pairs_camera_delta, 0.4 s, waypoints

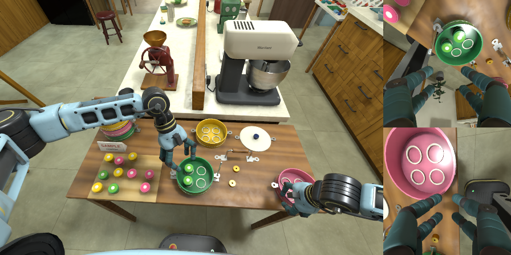R 337 249 564, 2 46 89, -12 88 -45, 15, tips 19 -16 131, 19 16 131, -19 16 131, -19 -16 131. L -31 108 544, 29 80 53, 75 -53 39, 45, tips 19 30 131, 19 -31 131, -19 -30 131, -19 30 131. Base. Head 4 53. Camera 683, 0 -60 -80

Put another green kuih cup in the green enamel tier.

R: position x=-1 y=+0 z=-1 rotation rx=+0.0 ry=+0.1 rz=+0.0 grip=+1 thumb thumb_x=+0 thumb_y=+0 thumb_z=+0 index index_x=+0 index_y=+0 index_z=+0 middle middle_x=+0 middle_y=+0 middle_z=+0 ring ring_x=+0 ring_y=+0 ring_z=+0 | L: position x=-146 y=+51 z=-34 rotation rx=+1.0 ry=+0.5 rz=+3.4 grip=-1 index index_x=+0 index_y=+0 index_z=+0 middle middle_x=+0 middle_y=+1 middle_z=+0 ring ring_x=+0 ring_y=+0 ring_z=+0 | base forward=+0 left=+0 turn_left=+0.0 | head pan=-0.1 tilt=-0.1
